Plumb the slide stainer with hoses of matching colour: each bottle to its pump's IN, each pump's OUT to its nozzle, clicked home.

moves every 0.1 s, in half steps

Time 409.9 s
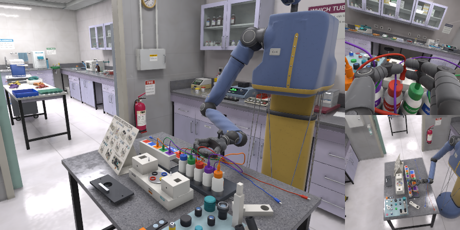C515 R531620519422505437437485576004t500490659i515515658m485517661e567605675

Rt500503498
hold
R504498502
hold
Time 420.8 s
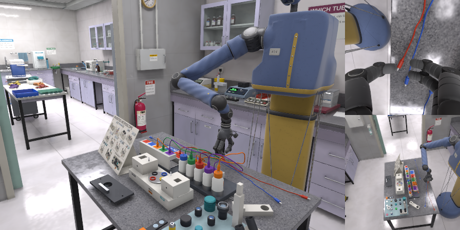C515 R580656593500600500424500435028t500474659i515525660m485524660e514552675

R506518496e495492493
R507526495500498500500e495492488
R506528496e500498496
R505530498
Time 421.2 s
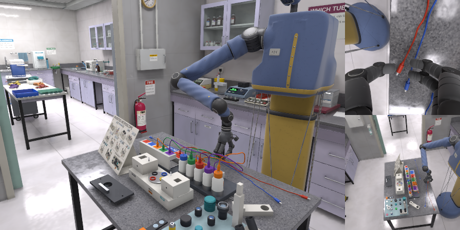C515 R581662592500600500425500434028t500474659i515525660m485524660e514551671

R504530500
R502526501
R502518501
R502508501
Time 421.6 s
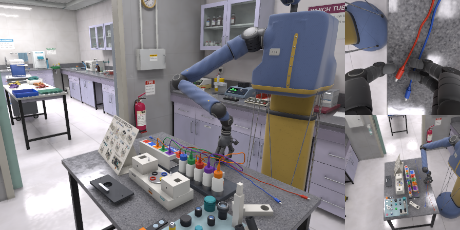C515 R581668592500600500425500434028t500474659i515525660m485523659e515554672

Rm500501502
Rm500502502
Rm500502503
Ri500500501
R504502502
Rt500504500i500496501m500498503
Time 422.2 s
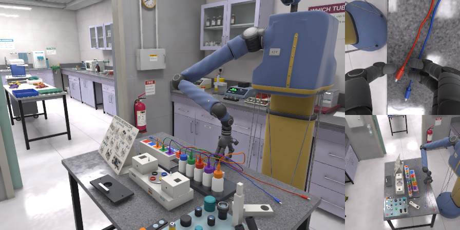C515 R581668592499600500425499434028t500474659i515525660m485523659e515554673

Rt500505500i500495500m500497502
Ri500495500m500496501
Rt500504500i500494500m500501501
R505502503t500503500i500495500
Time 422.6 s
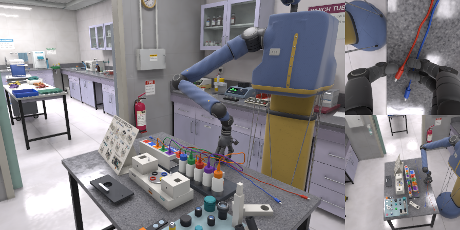C515 R581668592499600500425499434019t500480659i515519661m485522659e515554673

Rt500503500i500495500
Rt500503500i500494500
Rt500503500i500494500m500501501
Rt500503500i500494500
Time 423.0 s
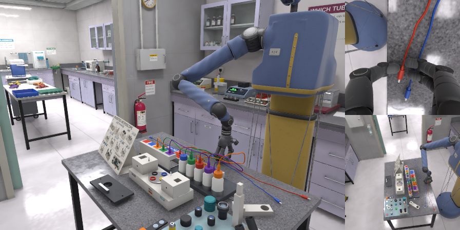C515 R581668592499600500425499434013t500483659i515513661m485523659e515554672

Rt500503500i500494499
Rt500503500i500494499m500501501
Rt500504499i500494499
Rt500504500i500495500
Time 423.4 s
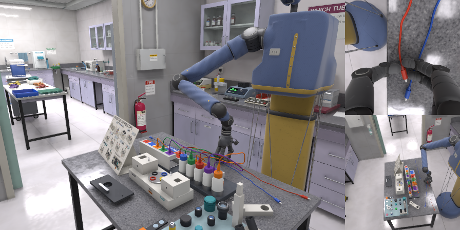C515 R581668592499600500425499434007t500486659i515507660m485523659e515554673

Rt500504500i500495500
Rt500501499i500498499m500499501
Rt500504497i500496497m500496500
Rt500506495i500494496m500494499
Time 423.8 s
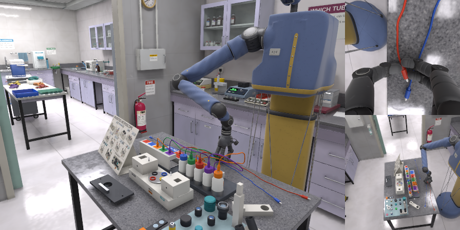C515 R581668592499600500425499434005t500487658i515506660m485523659e515554673

Rt500506496
Rt500502498i500497498m500497500
R504498502t500501499i500497499m500499501
R504494502
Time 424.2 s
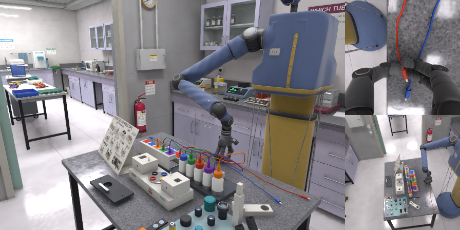C515 R581667592499600500425500434004t500487658i515505660m485522659e515554672

R504486502t500502499
R504480502
R503476499
R503474499m500498499
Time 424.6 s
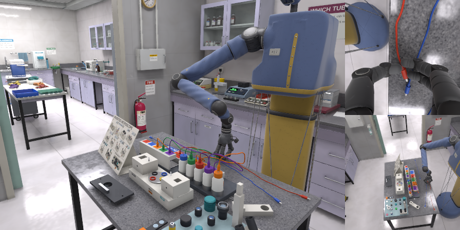C515 R581664592500600500425500434004t500487658i515505660m485522660e515552673

R503478499e488478494
R503486499e487476491
R503490499
hold
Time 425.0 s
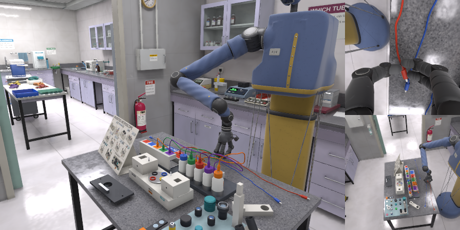C515 R581661592500600500425500434004t500487658i515505660m485522659e513549670

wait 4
R502500501
hold
hold
hold
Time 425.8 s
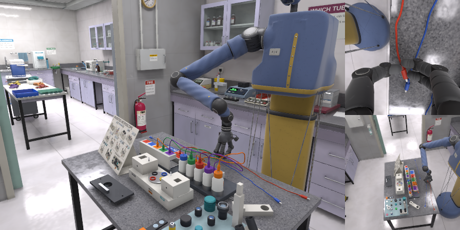C515 R581661592500600500425500434004t500487658i515505660m485522659e513549671

R487490512500496500500
R469484525500494500500
R452486536500494500500
R442490544500494500500
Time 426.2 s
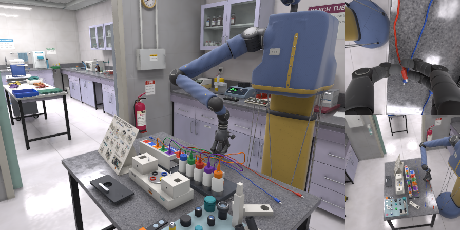C515 R575659597500600500427500432004t500487658i515505660m485522659e511545679

R438494547e490456580
R438498547500496500500e494456578
R438500547e497456577
R438502547500496500500
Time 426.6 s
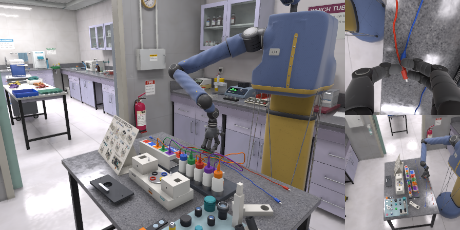C515 R561659607500600500429501430004t500487658i515505660m485522659e510536694

R440504548499496502500
R440508548499496502500
R442516547
R447522543
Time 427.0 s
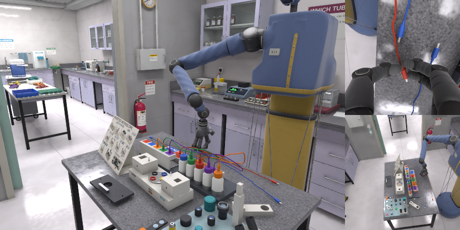C515 R547662618500600500431500428004t500487658i515505660m485522659e511529708

R462526530
R478526518
R492516507t500499500i500502499m500499500
Rt500493501i500511500m500500501
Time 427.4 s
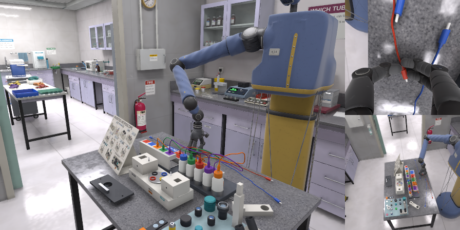C515 R541667622500600500431500428005t500487658i515506660m485522659e512528713

Rt500489501i500516500
Ri500515500m500501500
hold
hold
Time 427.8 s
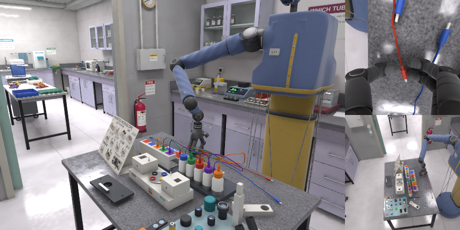C515 R541667622500600500431500428023t500477659i515521660m485522660e512528713

hold
hold
R503500499
R503504499
hold
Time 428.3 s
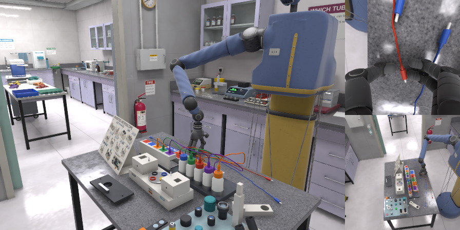C515 R541668622500600500431500428024t500476659i515523660m485523660e512528713

R503504499
hold
hold
R503498499500486500500i500500501m500500501
R503494499500474500500e495490497
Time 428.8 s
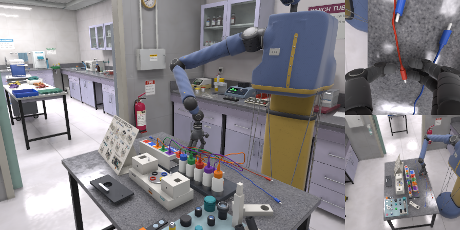C515 R541668622500600500434500425024t500476658i515523660m485523660e512528713

R503494499500472500500
R503496499500476500500
R504500500500478500500
R503502499500480500500
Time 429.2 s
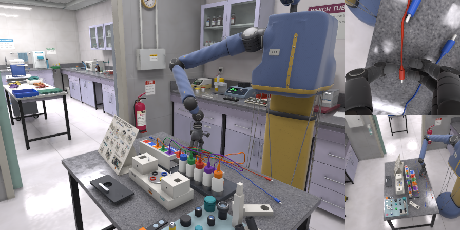C515 R541668622500600500449500414025t500476659i515523660m485523660e512527712

R503502499500488500500
hold
hold
Rt500504500i500496500m500496500
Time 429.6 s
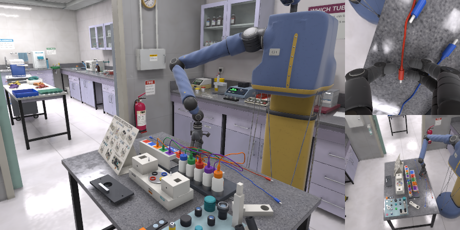C515 R541668622500600500454500411024t500476659i515522660m485522660e512527712

Rt500505500i500495500m500495500
hold
R504502502t500504500i500495500m500495500
Ri500495500m500495500
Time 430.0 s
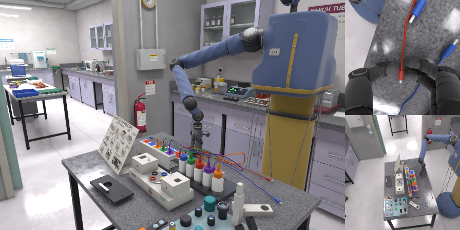C515 R541668622500600500454500411013t500481658i515517660m485517660e512527712

Rt500503500
Rt500503500i500496500m500496500
Rt500503500i500496500m500496500
Rt500498500i500496500m500501500
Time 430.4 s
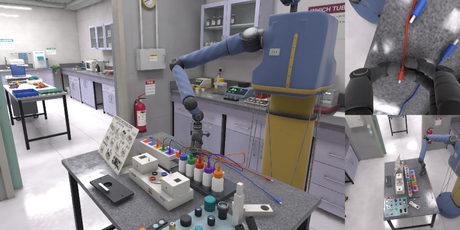C515 R541668622500600500454500411007t500483658i515512660m485513660e512527712

Ri500496500
Ri500496500
Ri500496501m500501501
Ri500496501
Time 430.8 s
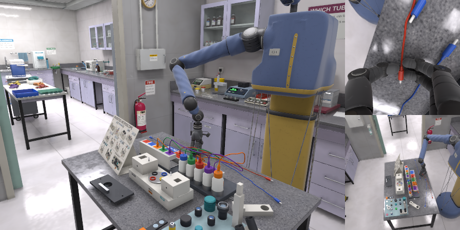C515 R541668622500600500454500411008t500481658i515509660m485514659e512527712

Ri500496501
Ri500495501
Rt500501500i500499500
Rt500504499i500499499m500498499
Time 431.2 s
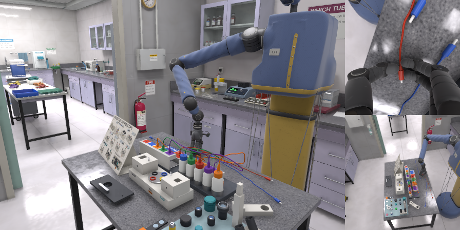C515 R541668622500600500454500411007t500481658i515506660m485514660e512527712

Rt500507498i500497498m500496499
Rt500509497i500495498m500494498
R502496501i500495498
R502492501m500494498
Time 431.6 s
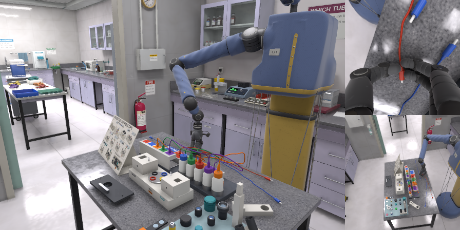C515 R541668622500600500454500411002t500485658i515505660m485514660e512527712

R503486499
R504478500t500503499i500497499m500496499
R504474500i500498499
R502476501
